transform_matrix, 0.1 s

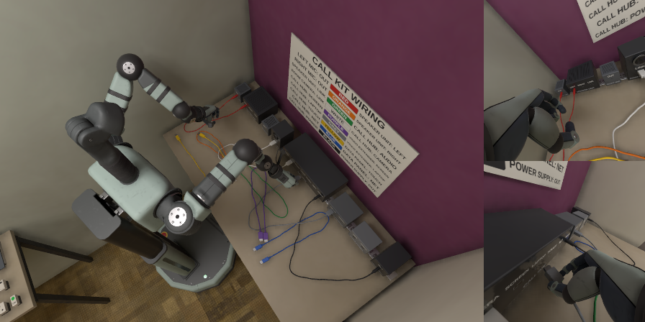R 534 -328 47, 46 -8 -89, -19 -98 -1, 8, tips 19 25 104, 14 52 105, 6 38 52, -8 37 46. L 483 83 204, 7 -20 -98, -94 -34 0, 10, tips 14 -23 91, 15 -55 92, 6 -37 62, -9 -34 55. Base. Camera 66 -592 1411, 26 34 -91, 66 -74 -9
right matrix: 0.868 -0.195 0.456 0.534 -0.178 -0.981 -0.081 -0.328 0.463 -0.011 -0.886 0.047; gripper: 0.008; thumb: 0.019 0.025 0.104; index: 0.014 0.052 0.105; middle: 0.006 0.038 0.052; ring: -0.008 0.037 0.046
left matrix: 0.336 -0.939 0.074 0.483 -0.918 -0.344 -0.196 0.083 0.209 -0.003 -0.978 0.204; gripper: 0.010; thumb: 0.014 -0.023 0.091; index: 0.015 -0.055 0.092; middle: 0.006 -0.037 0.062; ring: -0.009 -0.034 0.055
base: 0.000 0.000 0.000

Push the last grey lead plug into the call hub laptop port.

right matrix: 0.868 -0.196 0.456 0.530 -0.179 -0.981 -0.081 -0.326 0.463 -0.011 -0.886 0.047; gripper: 0.000; thumb: 0.015 0.034 0.102; index: 0.014 0.043 0.102
left matrix: 0.336 -0.939 0.075 0.483 -0.919 -0.344 -0.194 0.083 0.208 -0.003 -0.978 0.204; middle: 0.006 -0.037 0.061
